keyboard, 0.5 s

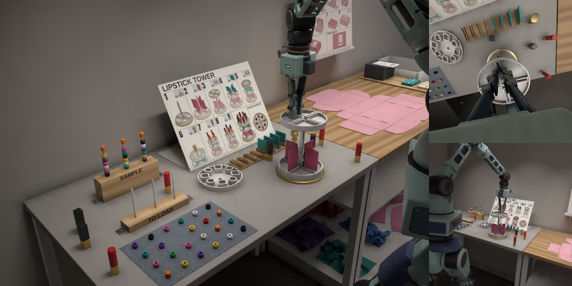R 236 468 1189, 0 100 -1, 75 1 67, 12. Base. Camera 1408, -1 43 90, 100 3 0

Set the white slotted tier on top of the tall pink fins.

> f13 x12
